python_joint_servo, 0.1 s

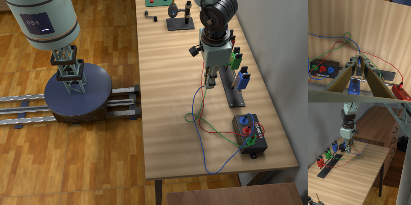R joints -55 58 85 6 34 -43, 539 761 127, -1 9 -100, -100 -5 1, 10. Torso joints 253. Camera 1164 513 920, -56 2 -82, 6 100 -2
arm.servo_j([-0.959, 1.006, 1.483, 0.109, 0.593, -0.752])
arm.gripper.move(0.010)
torso.move(0.253)

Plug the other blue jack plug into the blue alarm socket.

arm.servo_j([-0.963, 1.005, 1.485, 0.114, 0.569, -0.723])
arm.gripper.move(0.000)
